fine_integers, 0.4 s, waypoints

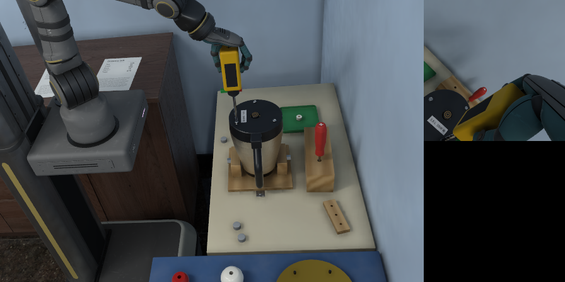R 474 -44 374, 1 1 -100, 100 1 1, 36, tips 12 12 104, 17 60 105, 4 61 105. Base. Camera 550 -928 952, -13 73 -67, 99 6 -13
47352,-4427,37358,22136,22278,188,3570,1195,1234,10432,1743,6028,10513,398,6100,10505,0,0,0

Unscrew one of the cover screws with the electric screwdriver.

47264,-4426,36576,22163,22343,194,2109,1547,4726,9336,1686,3727,9712,424,4779,10092,-3,-2,-1
